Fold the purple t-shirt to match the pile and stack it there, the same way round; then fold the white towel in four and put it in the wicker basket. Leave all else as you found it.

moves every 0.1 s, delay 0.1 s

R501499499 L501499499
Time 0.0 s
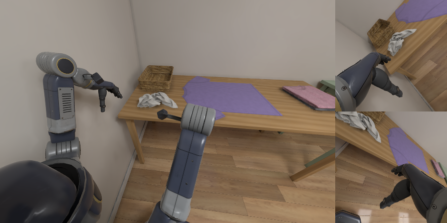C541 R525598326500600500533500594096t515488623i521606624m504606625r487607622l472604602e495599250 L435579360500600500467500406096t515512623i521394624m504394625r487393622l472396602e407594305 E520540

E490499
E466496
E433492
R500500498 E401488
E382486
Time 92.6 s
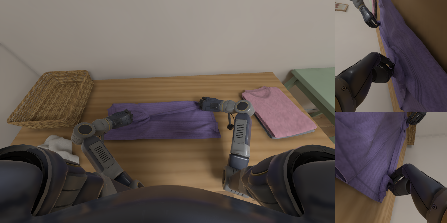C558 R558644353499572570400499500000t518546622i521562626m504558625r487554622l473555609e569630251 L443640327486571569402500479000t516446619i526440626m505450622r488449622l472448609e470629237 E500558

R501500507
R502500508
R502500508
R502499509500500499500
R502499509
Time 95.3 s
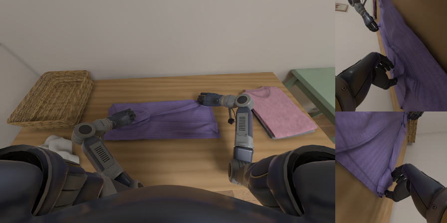C558 R562645361500572569400500500039t515520624i521574625m504574625r487575622l472577609e576628257 L443640327485571569402500479033t515477624i521429625m504429625r488429621l472427609e470629237 E500558

R501498499t500496500i500503500m500503500r500503500l500503500 L499499500i500496500l500496500
R500495499497500500500t500494500i500505500m500505500r500505500l500505500 L499496502497501499500t500504500i500496500m500497500r500496500l500496500
R500491498494500500500i500504500 L498493503494501499500t500504500i500496500m500496500r500496500l500496500
R500489498493500500500t500495500i500505500m500504500r500505500l500504500 L497491504493501499500
R500488498492500499500m500504500l500503500e516491512 L498489504492501498500t500504500i500496500m500496500r500496500l500496500
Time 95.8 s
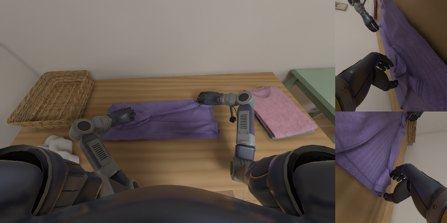C558 R562643360500576565400500500054t514512624i521581625m504581625r487582622l472584609e578627259 L442638329487575565402500480046t515484624i521423625m504423625r488422621l472420609e464630238 E500558

R500487497491499500500t501496500i500504500m500504500r500504500l501504500 L498488504491501498500m500497500
R500486497490499500500t501496500i500504500m500504500r500504500l501503500 L497488504490501499500t500504500i500496500m500496500r500496500l500496500
R500484497489499500500t500495500i500505500m500504500r501505500l501502500 L497487506489502498500t500504500i500496500m500496500r500496500l500497500
R500483497489499500500t500496500m500504500l500503499 L497486507488502497500t500504500i500496500m500496500r500496500l500497500
R500482497488500500500t500495500i500505500m500505500r500505500l500505498 L496485507487502497500t500505500i500496500m500495500r500495500l501498500e446487526
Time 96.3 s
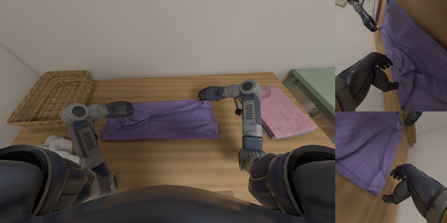C558 R562635359500587550400501498067t515506624i521588625m504588625r488589622l473589609e586621267 L441632331491586550401499483057t515489624i521417625m504417625r488416622l472414609e439632245 E500558

R500481496486500500500t500496500m500504500 L496484508486502498500i500496500l501496500
R500480496485499500500t500494500i500506500m500506500r500506500l499506498 L496483509486502498500t500506500i500494500m500494500r500494500
R500481497486499500500t500495500 L497483508487502497500m500496500r500496500l500496499
R500488498492499500500 L498489504492501498500
hold
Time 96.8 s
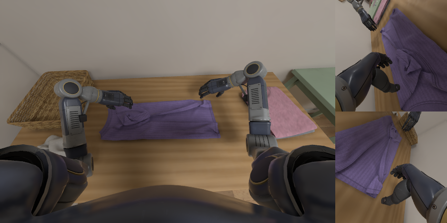C558 R562626356499596527400500497083t515498624i521596626m504595625r488596622l472595607e593612279 L440624335496596526401500487072t514496624i521410625m504410625r487409622l473409609e415622261 E500558

hold
hold
L503504505498500500500t501502500i500498500m500498500r500498500l500498499
L506509511496500499500t501504500i500496500m500496500r500496500l500497499
L507512513495501499500t500504500m500496500r500496500l500496499
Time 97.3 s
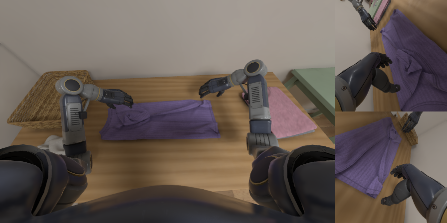C558 R563626356499596526400500497083t515497624i521596626m504596625r488596622l472596607e593611281 L441625337497597524401500487075t515498624i521408625m504408625r487408622l472406608e414621264 E500558

L507513513494501499500t500504500i500497500m500497500r500497500
L508514514493501499500t500505500i500496500m500496500r500496500l500497499
L508515514493501498500m500496500r500496500
L507516513492501498500t500505500i500495500m500494500r500494500l500495497
L505516511492501499500
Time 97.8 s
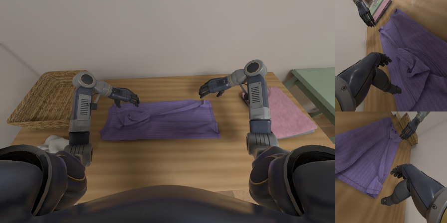C558 R563626356499596526400500497083t515497624i521596626m504596625r488596622l472596607e593611280 L445633344500599510401501488089t515505624i522402625m504402625r487401622l472402606e413618271 E500558

L504516508493501499500t500504499i500496499m500495500r500496500l500496498
L503515505495500499500l500499500
L502513503498500499500l500499500
L501512502r500499500
L501511500
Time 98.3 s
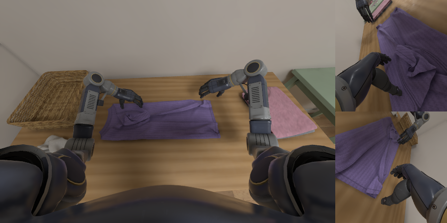C558 R563626356499596526400500497083t515497624i521596626m504596625r488596622l472596607e593611280 L447642347502600500401502489096t515510624i522397625m504396625r487396622l472398604e414615277 E500558

L501510500
L501508500
L500507500
L499504502
L499501505
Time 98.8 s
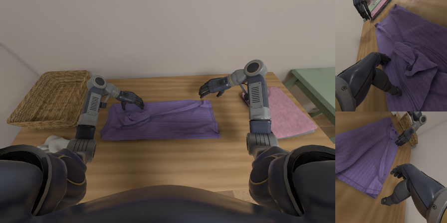C558 R562626356499596526400500497083t515497624i521596626m504596625r488596622l472596607e593611280 L447647348502600501401502489096t515510623i522397624m504396625r487396622l472398604e415617276 E500558

L499499507
L499499508
L499499507
L500499507
L499499507
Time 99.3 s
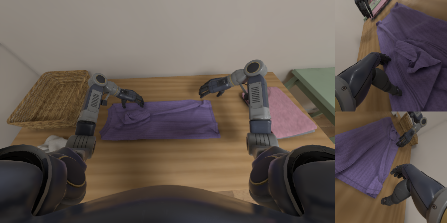C558 R563626356499596526400500497083t515497624i521596626m504596625r488596622l472596607e593611280 L447647352502600501401502489096t515510623i522396624m504396625r487396622l472398604e415615279 E500558

L499499507
L500500506
L500500507
L499499507
L499499507
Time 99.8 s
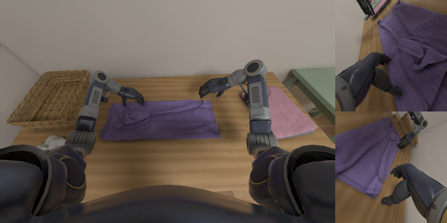C558 R563626356499596526400500497083t515497624i521596626m504596625r488596622l472596607e593611280 L446647357502600501401502489096t515510623i522396624m504396625r487396622l472398604e415612283 E500558

L499499507
L499500506
L500500503
hold
hold
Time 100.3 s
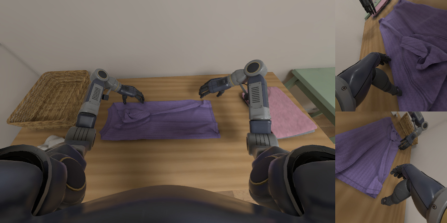C558 R563626356499596526400500497083t515497624i521596626m504596625r488596622l472596607e593611280 L446647360502600501401502489096t515510623i522396624m504396625r487396622l472398604e415610286 E500558

hold
L500500500
L499501502499500500500
L499501503
L500500503
L500500502
L500500502
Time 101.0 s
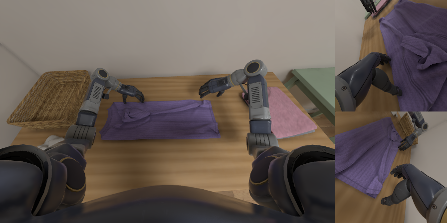C558 R563626356499596526400500497083t515497624i521596626m504596625r488596622l472596607e593611280 L446648361502600500401502489096t515510623i522396624m504396625r487396622l472398604e415609287 E500558

L500500502
L500499503
L499499503
L499500502
L500500502e498495504
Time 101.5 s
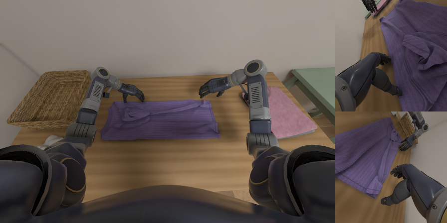C558 R563626356499596526400500497083t515497624i521596626m504596625r488596622l472596607e593611280 L446648363502600500401502489096t515510623i522396624m504396625r487396622l472398604e415608289 E500558

L500499502
L499495501t499499500
L500489500t499500500
L500483499
L500478498
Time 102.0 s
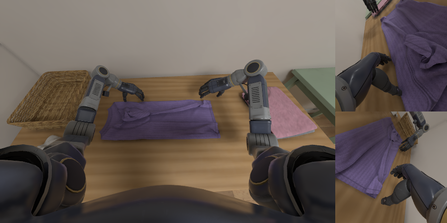C558 R563626356499596526400500497083t515497624i521596626m504596625r488596622l472596607e593611280 L446646364502600500401502489096t515510624i522396624m504396625r487396622l472398604e414606290 E500558

L500472499
L500468499
L500468499
L500472499t501500500
L500483499
